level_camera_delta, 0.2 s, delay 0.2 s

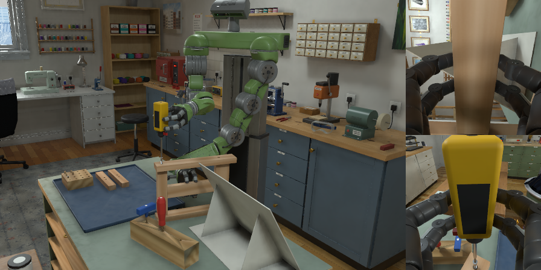R -151 341 1341, -65 17 -74, -76 0 65, 34, tips 19 -24 145, 18 26 145, -18 26 145, -18 -24 145. L -38 625 1388, 29 -1 -96, 0 100 -1, 42, tips 18 31 144, 18 -27 144, -18 -27 144, -18 31 144. Base. Camera 747, 0 28 96, 100 -2 0

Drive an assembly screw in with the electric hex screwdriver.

R500508500501500500485t500545473i500441449m500440448r500558455 L501503500500500500485t500451473i503558456m503558456r503437458 B500500500
